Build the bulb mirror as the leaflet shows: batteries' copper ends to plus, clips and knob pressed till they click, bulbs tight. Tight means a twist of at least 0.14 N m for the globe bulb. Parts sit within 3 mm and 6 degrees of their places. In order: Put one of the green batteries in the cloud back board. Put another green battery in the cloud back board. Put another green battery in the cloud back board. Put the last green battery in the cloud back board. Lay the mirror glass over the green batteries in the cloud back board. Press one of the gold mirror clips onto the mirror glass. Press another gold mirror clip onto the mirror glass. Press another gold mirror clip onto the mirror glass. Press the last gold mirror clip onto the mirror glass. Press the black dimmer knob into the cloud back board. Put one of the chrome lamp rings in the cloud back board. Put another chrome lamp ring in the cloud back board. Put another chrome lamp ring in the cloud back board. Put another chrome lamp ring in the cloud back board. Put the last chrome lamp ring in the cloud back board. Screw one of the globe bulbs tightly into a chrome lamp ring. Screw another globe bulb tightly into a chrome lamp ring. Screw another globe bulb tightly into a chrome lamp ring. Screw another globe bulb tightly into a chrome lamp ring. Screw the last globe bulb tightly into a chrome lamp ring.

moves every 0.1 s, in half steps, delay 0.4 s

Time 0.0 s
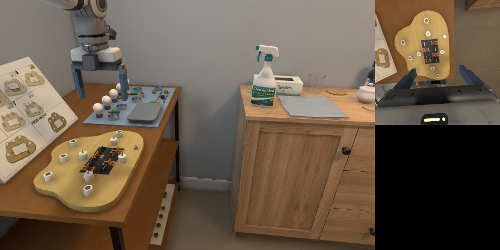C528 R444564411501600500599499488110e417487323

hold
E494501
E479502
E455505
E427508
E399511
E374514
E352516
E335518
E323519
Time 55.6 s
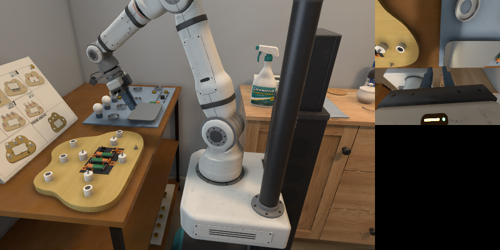C528 R448599479544590499501500600024e496500440

R532502643502492488500
R532508636502492488500
R523538605
R516568569502496495500
R508572534
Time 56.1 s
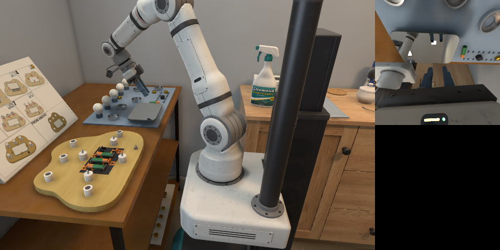C528 R456598514553585502495501600024e490507456

R501556513
R498530501
hold
R500502500
hold
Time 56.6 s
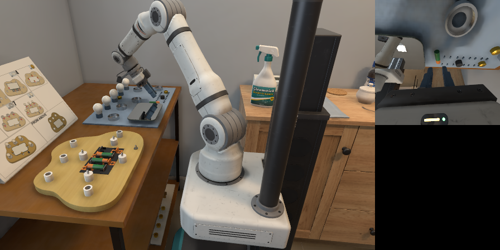C528 R461610534557582504492501600024e484517471

hold
R498510501
R496518502500498500500
R496524502
R498518501
R500512500
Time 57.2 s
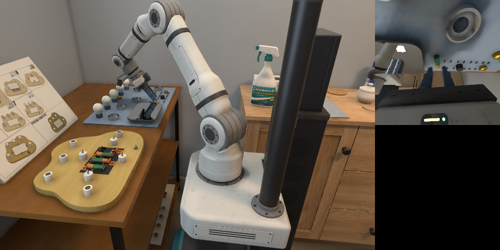C528 R461612534557582504492500600024e483518472

hold
hold
R500500500500500500476
hold
hold
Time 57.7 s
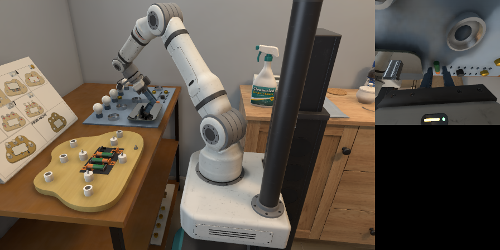C528 R460617534557582505491500600024e482519473

hold
hold
hold
hold
hold
R500476500
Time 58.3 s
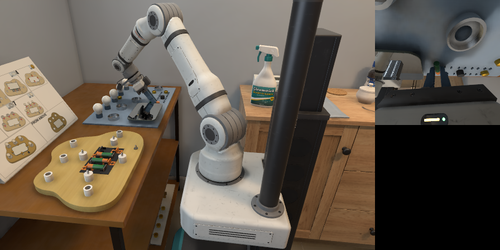C528 R460617534557582505491500600013e481520473

R500450500
R499416492
R494402476
R484420433500504500500
R475458391499506498500
R469486365499508498500
R467496360499508498500
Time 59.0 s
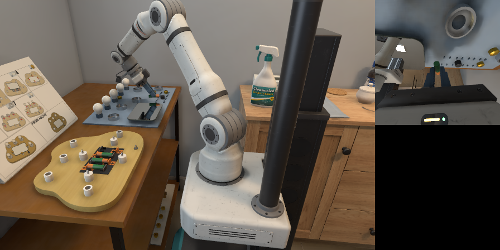C528 R460605533557582505491500600013e484516470

R468500359500510500500
R468500357498508501500
R468500359498508501500
R467500360497510499500
R467502360497510499500
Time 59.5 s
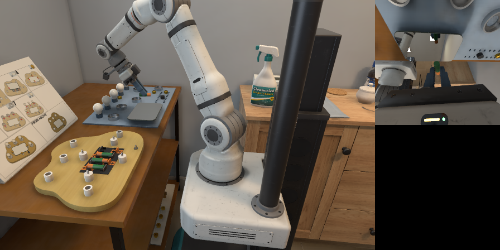C528 R453597504557582503496499600013e487507455

R466502358497508499500
R468500357498508501500
R467500360500510500500
R467500360500510500500
R466506364497508499500
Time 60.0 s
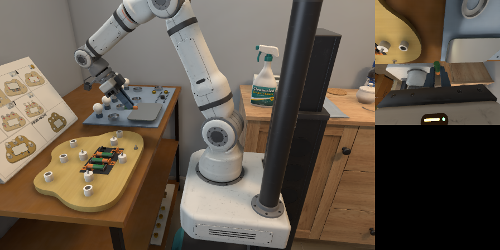C528 R445597469558582499503500600013e488503441

R472522384497508499500
R480542411
R487550449498504501500
R493548479
R499530498
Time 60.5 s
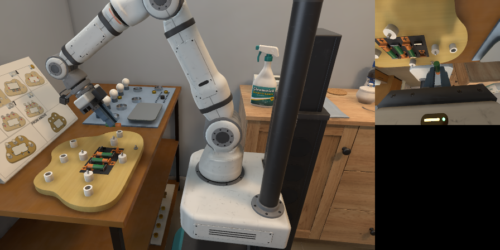C528 R438598434557582495509499600013e486503429

hold
hold
hold
hold
R500502500
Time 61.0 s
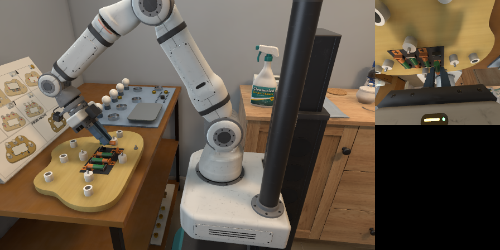C528 R435607425557582493511500599013e479506426

R501506502
R501518502
R500526500
R500528500
R500522500
R500512500
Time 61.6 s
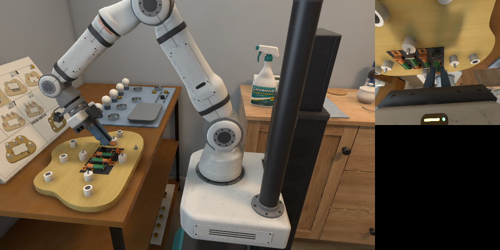C528 R436608425557582493511500599013e479506426

R500506500
hold
hold
R500500500500500500510
R500500500500500500507
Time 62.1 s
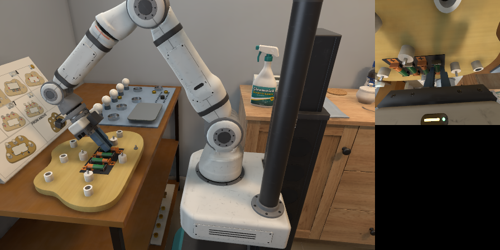C528 R435614425557582493511500599013e476508426

hold
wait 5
R500480500
R500462500502506504500
R497448497506524519500
R492448497510546535530
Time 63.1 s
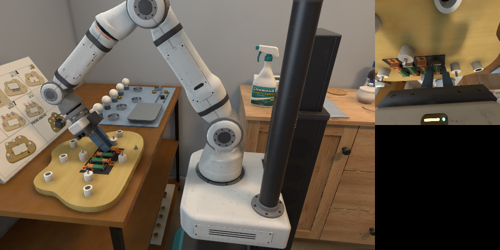C528 R435614425557582493511500599020e476508426

R488452498518564547500
R486460502524572551500
R486466502528570547500
R489468505529560538500
R493476505524546527500
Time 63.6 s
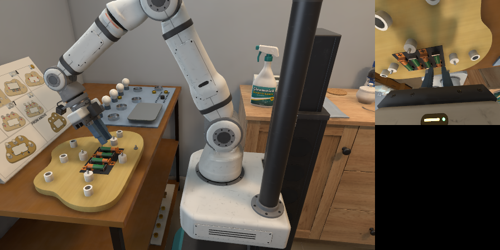C528 R435605425545589488527499596020e487502426

R495484504518530516500
R496492502508516509500
hold
hold
hold
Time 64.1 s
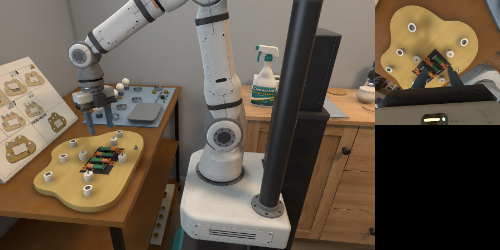C528 R432596425504600496573500568050e513495424

B495500500
B486500500
B475500500
B465500500
B457500501
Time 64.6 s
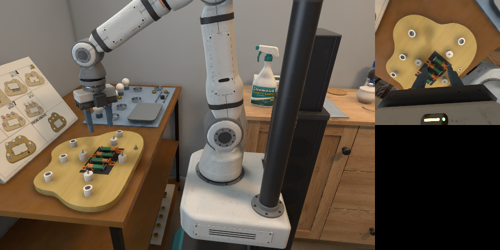C528 R431595426499600500578501563050e515494424

B450500501
B445500501
B441500501
B441500501
B442500501
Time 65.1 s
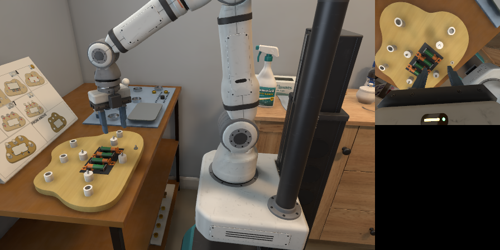C528 R445595424500600500578500563050e529494422

B446500501
B452500502
B459500502
B468500502
B479500502
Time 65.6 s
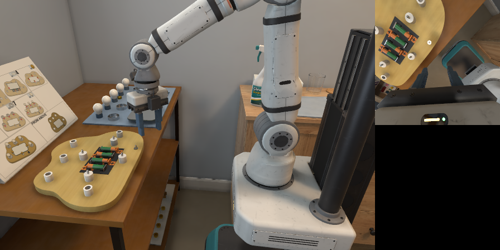C528 R473595420500600500578501563050e557494419

B490500502
hold
hold
hold
R490496528501518517500 B500500500
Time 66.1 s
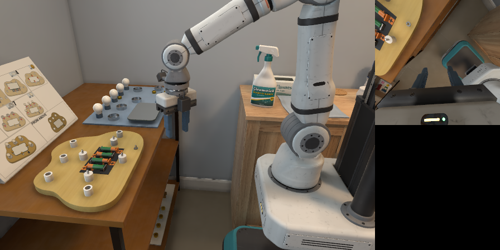C528 R492595418499600500578501563050e576494416

R482494560500538537500
R477490584501552548500
R473490594500556552500
R468492605501560554500
R472492614500564556500
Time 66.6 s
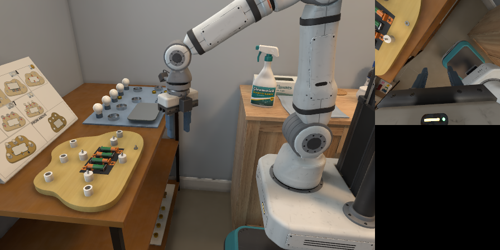C528 R492595419496600500580503560050e578494416

R472494618498564557500
R472496623497564560500
R474498628496562558500
R476500632496554558500
R478504633507534551500
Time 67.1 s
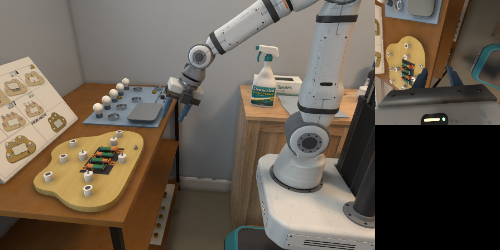C528 R485593443455589511589543516050e589493416

R479506629518510542500
R477508620520492537500
R475512610517480534500
R477514599510472533500
R478516587503468532500
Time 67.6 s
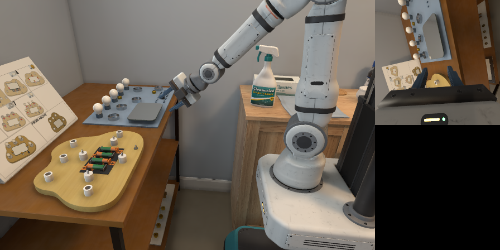C528 R478593474429560536557580479050e580494421

R481516578497466529500
R484516565496468526500
R492510538498480516500
R497504514
hold
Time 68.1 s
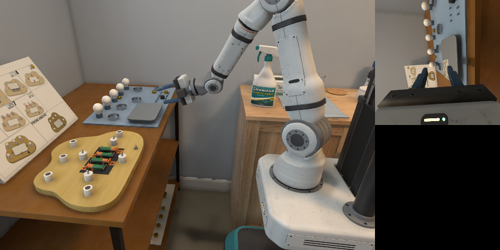C528 R472596501409533526533594496050e563501445

R500500500500500500500
hold
hold
R502520495
R504540490
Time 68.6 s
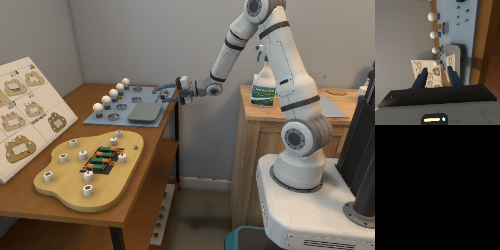C528 R470599510403522511522598498050e558509460

R506556489
R502552490500498500500
R491538495
R478518500
R473504503
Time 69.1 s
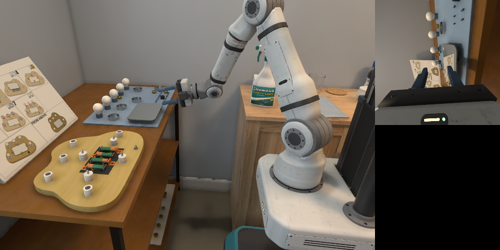C528 R470603509403522511522598498050e556511461

R474500505
R483500501
hold
hold
R501500502500500500460
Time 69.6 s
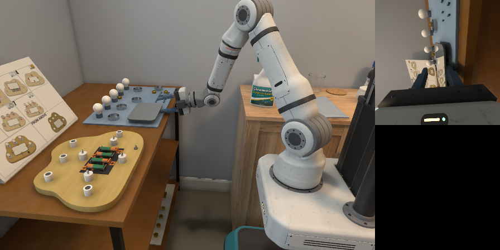C528 R467610508403522510522598498050e551515466

R501500502500500500460
R500500500500500500460
R502498499500500500460
R500498500500500500467
hold
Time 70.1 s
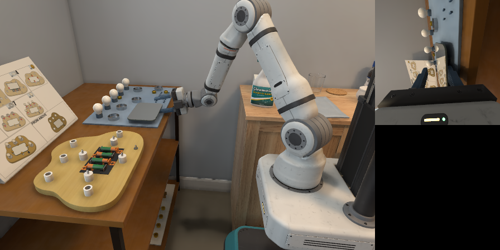C528 R465611508403522510522598498050e550516466

hold
hold
hold
hold
hold
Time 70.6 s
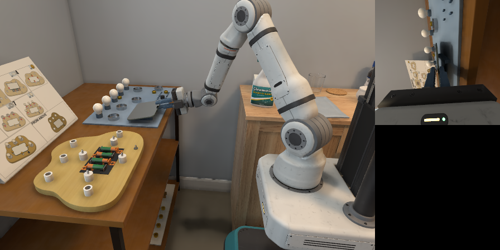C528 R465610508403522510522598498006e550516466

hold
R500480500500500504500
R499458498501500508500
R499436494502500514500
R497428484503500516500
R490444452502500514500
R484468416
R479490394
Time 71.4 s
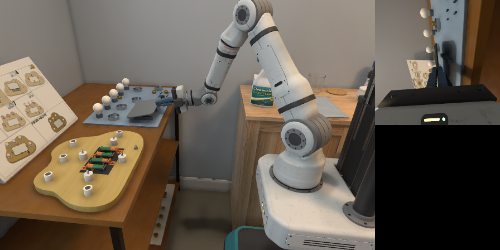C528 R465607508403520510520598498003e551514464

R477496390
R477500390
R477500390
R479502389
R479502389
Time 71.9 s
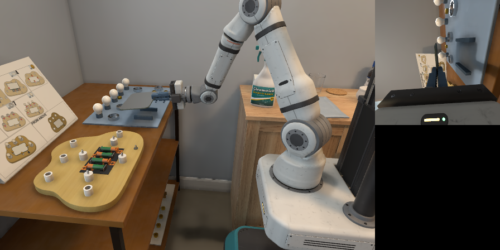C528 R462596493401512511512599499003e553508453

R479504389
R477504390
R477504390
R477506390
R478506392
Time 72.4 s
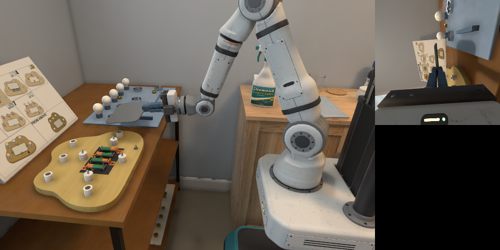C528 R456596465401512511512599499003e549505439

R479506394
R481504404
R485504417
R488504440
R491502458
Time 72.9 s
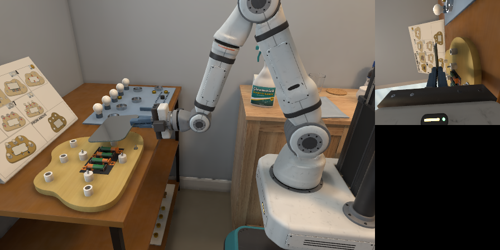C528 R451598437401512511511599499003e544505424

R495500478
hold
R500498500501502502500
R501498502
hold
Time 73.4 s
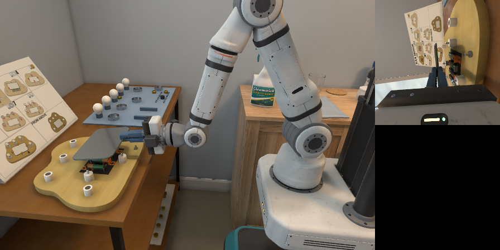C528 R447599418401511510511599499003e541506414

hold
hold
R498508501
R494518501
R492526501
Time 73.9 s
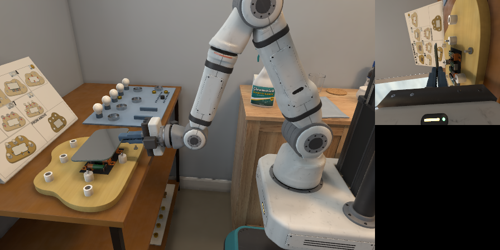C528 R447599417401511511511599499003e540506413

R496524500
R498520501
R500516500
R498512501
R496510502
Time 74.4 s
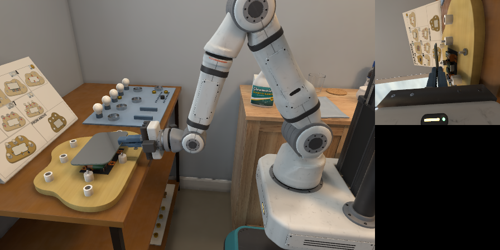C528 R446603417401511511511599499003e537508413

hold
hold
hold
R499498498500500500535
hold
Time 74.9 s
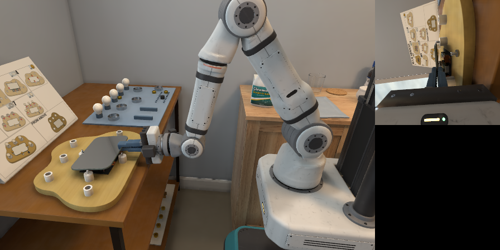C528 R445607417401511511511599499003e532511413

hold
R500500500
hold
hold
hold
hold
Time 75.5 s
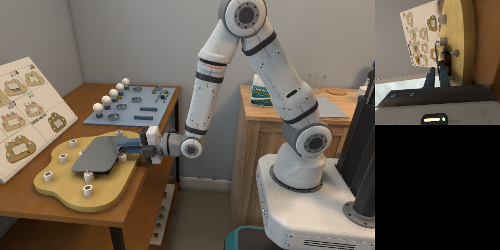C528 R445607417401511511511599499017e532511412

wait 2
R514500498
R529496496
R531474496
R521450498
R511428500
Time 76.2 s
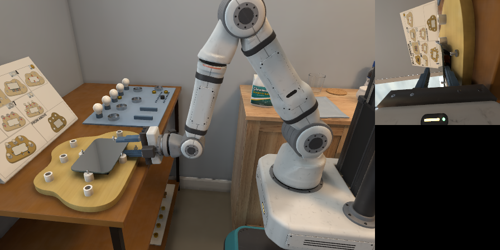C528 R445607417401511511511599499038e532512412

R506426504499502498496
R505446526498502490500
R506474554499504477500
R507492577499506468500
R507494584500508463500
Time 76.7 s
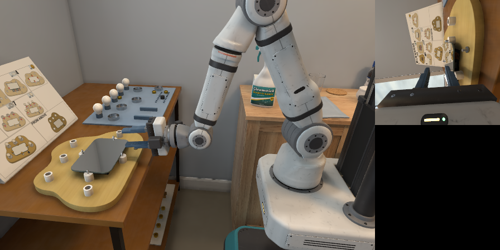C528 R451597417401511511511599499038e542505413

R510496591501508461500
R512498599501508456500
R515502607499510451500
R516504609497512447500
R518506610492514445500
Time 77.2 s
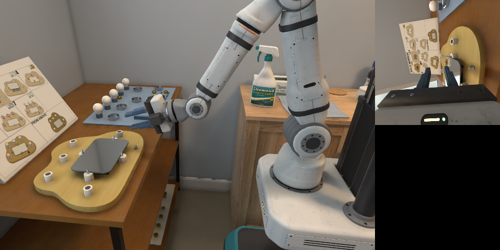C528 R452591433407533516534594498034e561497418

R519510611485518445500
R520514613474524448500
R521516611464530450500
R519516601455528456500
R518518593452526459500
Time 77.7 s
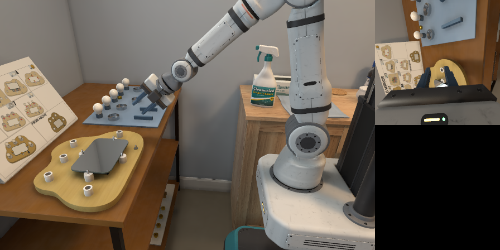C528 R455592460432570522570571491034e568496422

R514518585453520466500
R513516577453516470500
R512514569456512478500
R510514559462508481500
R504508535476504490500
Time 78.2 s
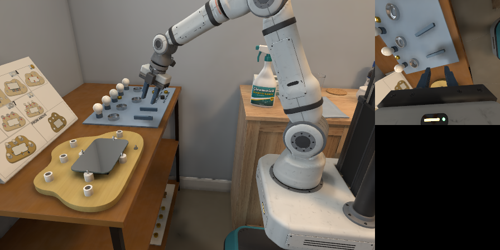C528 R460596487469595504585529455034e554502437

R501504513
hold
hold
hold
hold
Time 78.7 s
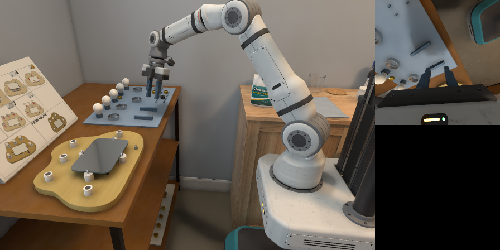C528 R462599501485596477583500444034e541516456

hold
B504500500
B512500500
B520500500
B528500500
B535500500
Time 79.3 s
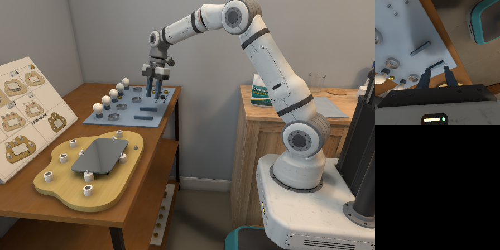C528 R462599501484596477583500444034e541516457

B541500500
B546500500
B550500500
B552500500
B553500500
